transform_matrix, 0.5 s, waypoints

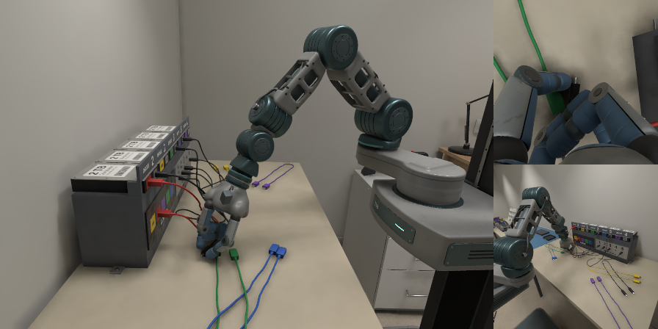R 604 48 18, 42 27 -86, 53 -85 -1, 24, tips 0 -21 157, -23 0 95, 0 21 157, 16 0 125. Base. Camera 574 665 434, -9 -94 -33, -100 8 3
matrix: 0.736 0.527 0.425 0.604 0.453 -0.850 0.270 0.048 0.503 -0.006 -0.864 0.018; gripper: 0.024; thumb: 0.000 -0.021 0.157; index: -0.023 0.000 0.095; middle: 0.000 0.021 0.157; ring: 0.016 0.000 0.125
base: 0.000 0.000 0.000

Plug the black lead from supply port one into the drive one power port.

matrix: 0.732 0.537 0.420 0.603 0.462 -0.844 0.274 0.045 0.501 -0.006 -0.865 0.016; gripper: 0.028; thumb: 0.000 -0.022 0.158; index: -0.024 0.000 0.098; middle: 0.000 0.021 0.158; ring: 0.020 0.000 0.121
